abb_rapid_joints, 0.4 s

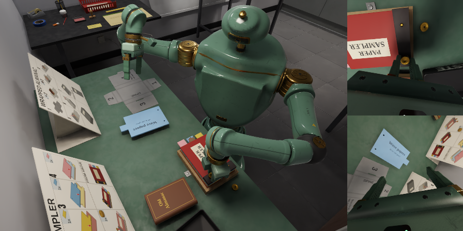R joints 102 80 -37 126 -127 141 -110, 395 -352 266, 41 11 -91, 87 25 42, 110. L joints 100 21 -76 87 -141 129 151, 554 89 78, 0 1 -100, 74 67 0, 23. Torso joints 212. Base. Camera 926 138 773, -59 -33 -74, -49 87 0
T_ROB_R: MoveAbsJ [101.6,79.9,-36.8,126.1,-127.0,140.9,-110.4], vmax, fine, tool0;
T_ROB_R: g_MoveTo 110.0;
T_ROB_L: MoveAbsJ [100.4,21.5,-76.2,87.1,-140.6,128.9,150.8], vmax, fine, tool0;
T_ROB_L: g_MoveTo 23.2;
Set_torso [212.4];
Set_base [0.0,0.0,0.0];

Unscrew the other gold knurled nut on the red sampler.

T_ROB_L: MoveAbsJ [101.7,21.7,-78.2,87.1,-137.8,126.6,139.7], vmax, fine, tool0;
T_ROB_L: g_MoveTo 33.2;
